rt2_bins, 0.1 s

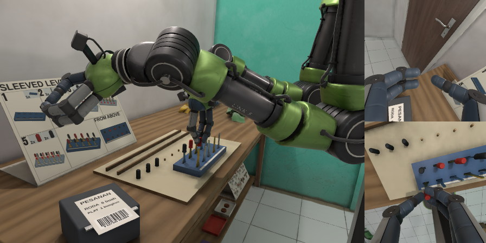R 387 93 122, 0 0 -100, -14 -99 0, 1, tips 0 -9 145, 12 7 147, -12 10 146. L 509 475 262, 65 57 -51, 75 -58 32, 20, tips 0 19 130, 12 -18 131, -12 -18 130. Base. Camera 109 739 364, 44 -86 -27, -88 -47 4

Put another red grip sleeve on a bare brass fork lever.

0 128 128 126 128 128 128 255 128 128 128 128 128 128 128 128 128 128 128 128 128 128 128 215 128 128 128 128 128 128 128 128 128 128 128 128
